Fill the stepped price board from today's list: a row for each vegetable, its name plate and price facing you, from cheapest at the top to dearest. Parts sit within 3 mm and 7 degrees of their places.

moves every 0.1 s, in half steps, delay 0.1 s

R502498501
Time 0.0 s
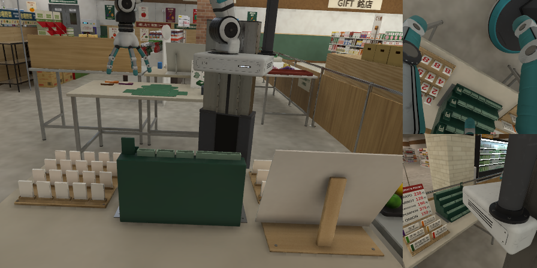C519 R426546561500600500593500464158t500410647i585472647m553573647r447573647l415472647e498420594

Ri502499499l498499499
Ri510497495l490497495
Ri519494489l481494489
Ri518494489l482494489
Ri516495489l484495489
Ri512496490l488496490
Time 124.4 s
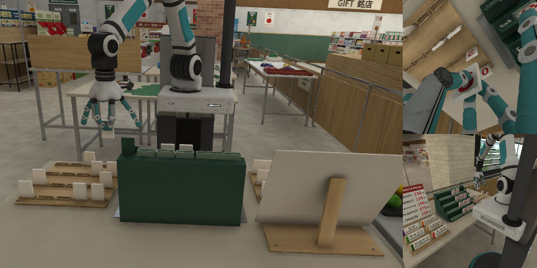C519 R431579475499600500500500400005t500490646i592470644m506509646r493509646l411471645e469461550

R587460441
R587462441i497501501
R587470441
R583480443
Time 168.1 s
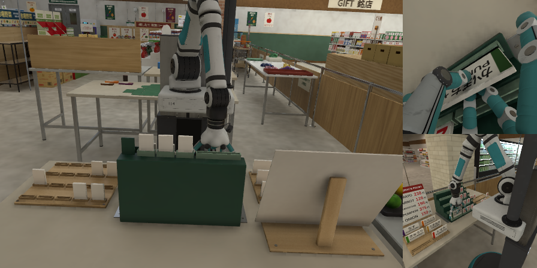C519 R517620489500600500500500400005t500489646i589471646m507508647r494508647l410471645e501468535

R499518502
R499508502
hold
Ri501500499m494494496r506491494
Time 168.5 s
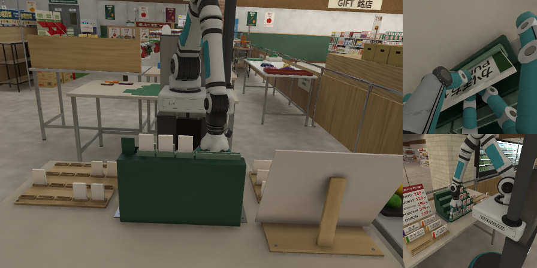C519 R517624489500600500500500400005t500489646i589471646m507508647r494508647l410471645e502470532

hold
Rt500507496m496496497r504493496
Rt500502499i500500501m499498499r502498499
Rt500499500m501500500r500501500
Ri499500501m501500500
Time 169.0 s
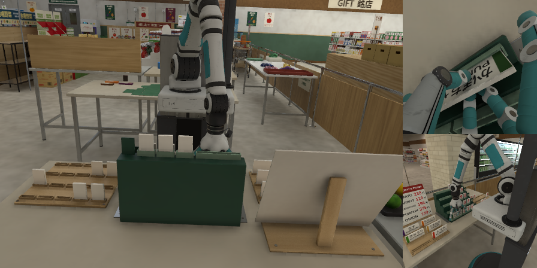C519 R517624489500600500500500400006t500488646i591471645m507509647r493509648l410471645e502470532

Rt500499500m501501500r499501500
hold
Rt500497499m502503499r498502499
Rt500495499i508497495m503505499r497505499l492497496
Rt500496500i514495491r497504499l487496493
Ri514496491m501503500r498503500l487496492
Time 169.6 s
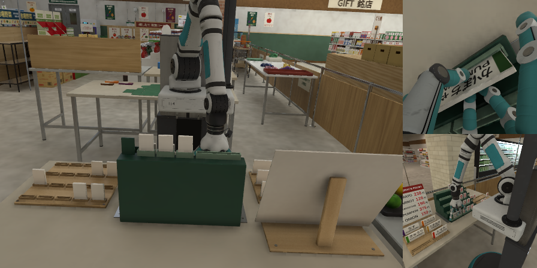C519 R517624489500600500500500400013t500485646i590470645m509511646r492511647l409471644e502470532

R499496502i512496491m500501500l487496491
R499478502i511497491l489496491
R499454502t500501500i509497493
R503436505l494498495
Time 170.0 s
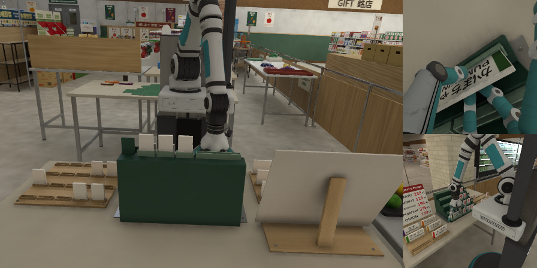C519 R517622489500600500500500400019t500482647i606466635m510514646r490514647l393466634e501469533

R513432510i503499497
R529438518
R544450525i501500499
R564466532
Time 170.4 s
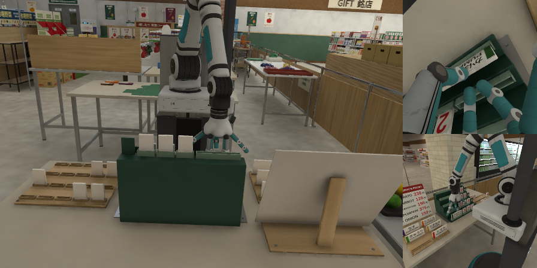C519 R520609490500600500500500400018t500483646i612464630m510514646r490514647l387464629e499462545

R580480540
R589492542
R593498540
R595508534
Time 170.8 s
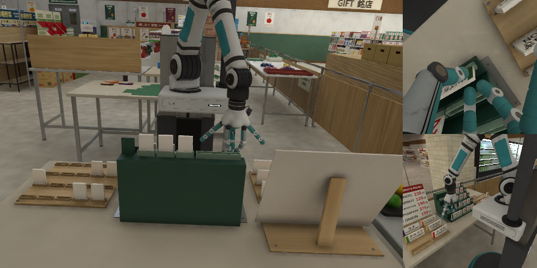C519 R537604498500600500500500400018t500483646i613463629m510514646r490514647l387464629e503461551

R596514530
R594524526
R590530522
R574536515
